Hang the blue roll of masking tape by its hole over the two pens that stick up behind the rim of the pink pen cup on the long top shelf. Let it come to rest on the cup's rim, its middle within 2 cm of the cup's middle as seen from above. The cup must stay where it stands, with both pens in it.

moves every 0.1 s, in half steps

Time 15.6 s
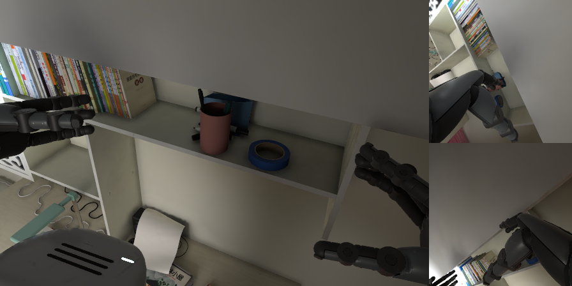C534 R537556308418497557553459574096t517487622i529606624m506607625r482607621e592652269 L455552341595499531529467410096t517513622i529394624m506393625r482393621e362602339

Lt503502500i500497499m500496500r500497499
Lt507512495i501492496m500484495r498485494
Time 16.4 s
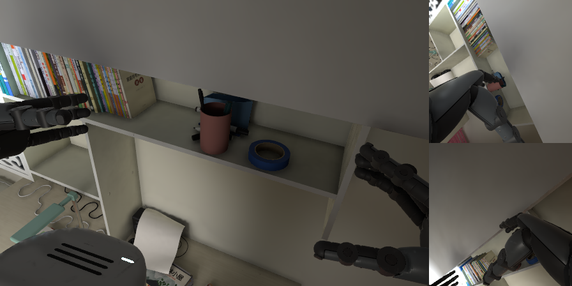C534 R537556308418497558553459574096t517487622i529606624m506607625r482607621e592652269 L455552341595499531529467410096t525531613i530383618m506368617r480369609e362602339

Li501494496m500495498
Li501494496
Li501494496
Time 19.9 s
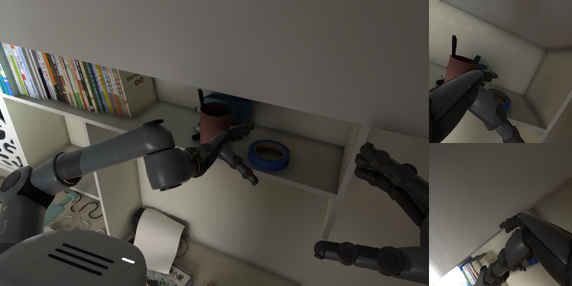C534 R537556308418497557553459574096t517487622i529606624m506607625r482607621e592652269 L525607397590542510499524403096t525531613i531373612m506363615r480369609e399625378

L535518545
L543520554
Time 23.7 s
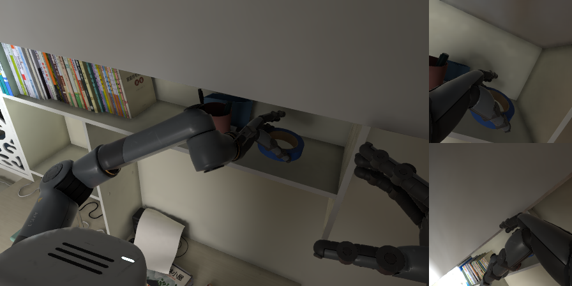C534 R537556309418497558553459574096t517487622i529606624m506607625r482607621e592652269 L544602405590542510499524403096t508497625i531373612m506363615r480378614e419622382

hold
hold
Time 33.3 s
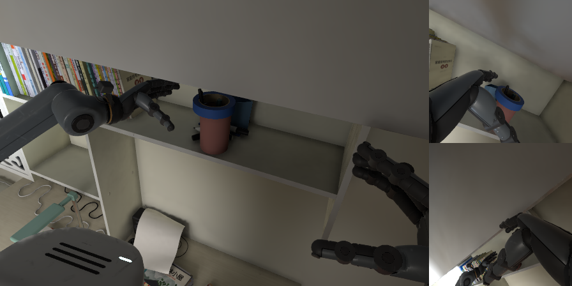C534 R536556308418497557553458574096t517487622i529606624m506607625r482607621e592652270 L477586414593536509501521402096t519531613i531373612m506363615r479361603e363612346

L486504453t500501500e487400378
L480502464e493434399
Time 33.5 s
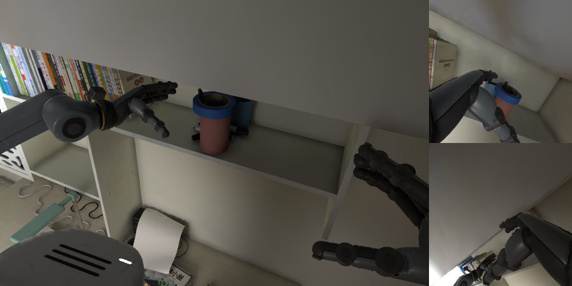C534 R536556308418497557553459574096t517487622i529606624m506607625r482607621e592652269 L476587408592537508500521402096t519530613i531373612m506363615r479361603e361600333

L471498469
L473502469t500502499
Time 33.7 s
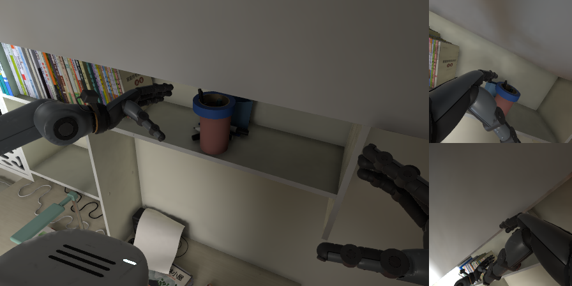C534 R537556308418497558553459574096t517487622i529606624m506607625r482607621e592652269 L473586404593537508500521402096t519529615i531373612m506363615r479361603e360597325

L481502480
L493500493
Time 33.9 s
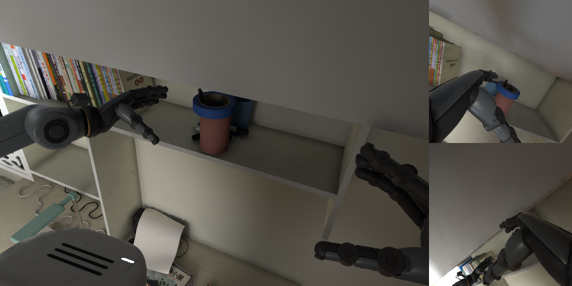C534 R536556308418497557553459574096t517487622i529606624m506607625r482607621e592652269 L470586402593536508500521402096t519528615i531373612m506363615r479361603e359597321

hold
hold
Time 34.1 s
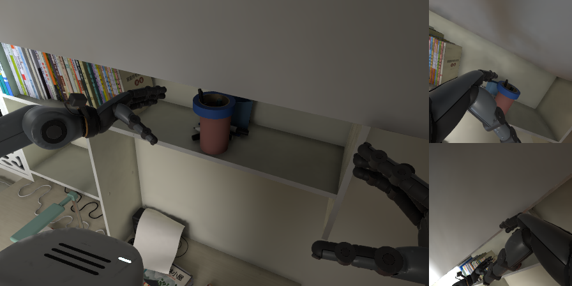C534 R536556308418497557553459574096t517487622i529606624m506607625r482607621e592652269 L470586402593537508500521402096t519528615i531373612m506363615r479361603e359597321

hold
L500500500
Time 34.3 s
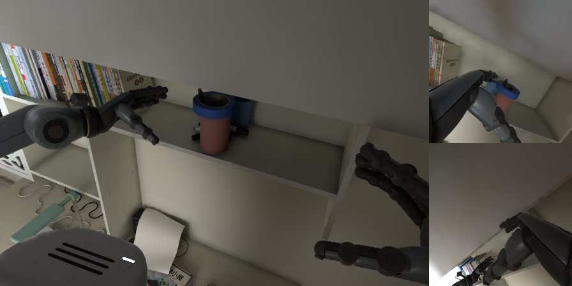C534 R537556308418497557553459574096t517487622i529606624m506607625r482607621e592652269 L471586402593537508500521402096t519528615i531373612m506363615r479361603e359597321

hold
hold
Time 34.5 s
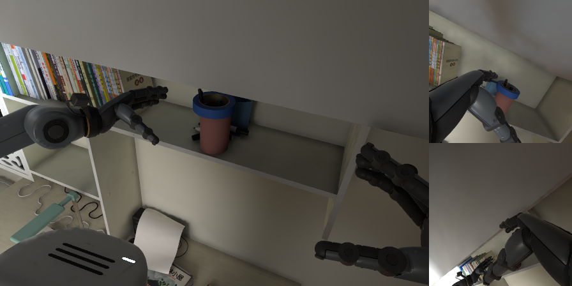C534 R537556308418497557553459574096t517487622i529606624m506607625r482607621e592652269 L471586402593537508500521402096t519528615i531373612m506363615r479361603e359598321

hold
hold
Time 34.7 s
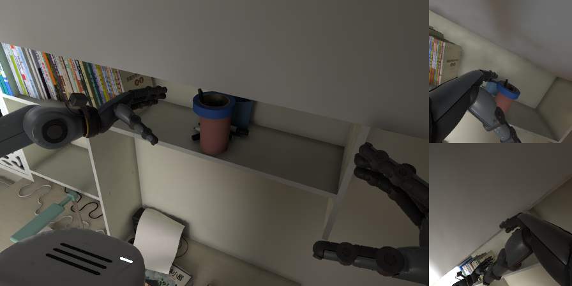C534 R536556308418497557553459574096t517487622i529606624m506607625r482607621e592652269 L470586402593537508500521402096t519528615i531373612m506363615r479361603e359598321

hold
hold
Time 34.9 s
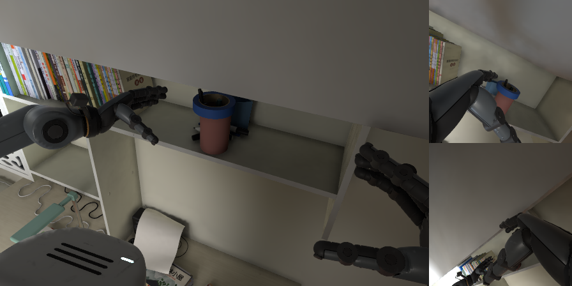C534 R537556308418497558553459574096t517487622i529606624m506607625r482607621e592652269 L471586402593537508500521402096t519528615i531373612m506363615r479361603e359598321

hold
hold
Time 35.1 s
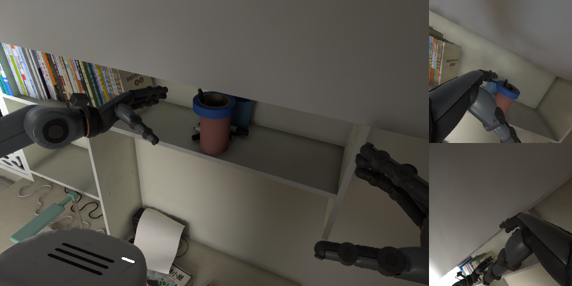C534 R537556308418497558553459574096t517487622i529606624m506607625r482607621e592652269 L471586402593537508500521402096t519528615i531373612m506363615r479361603e359598321

hold
hold
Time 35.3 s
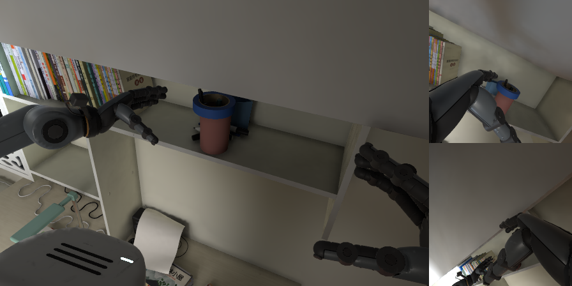C534 R536556308418497558553459574096t517487622i529606624m506607625r482607621e592652269 L471586402593537508500521402096t519528615i531373612m506363615r479361603e359598321

hold
hold
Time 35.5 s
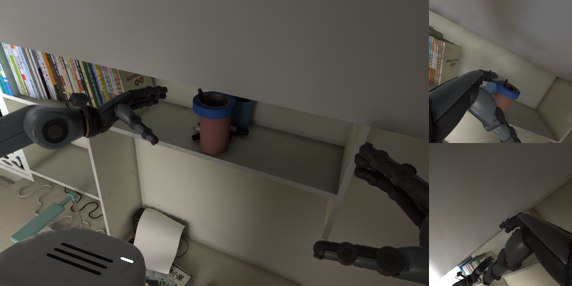C534 R536556308418497558553459574096t517487622i529606624m506607625r482607621e592652269 L471586402593537508500521402096t519528615i531373612m506363615r479361603e359598321

done
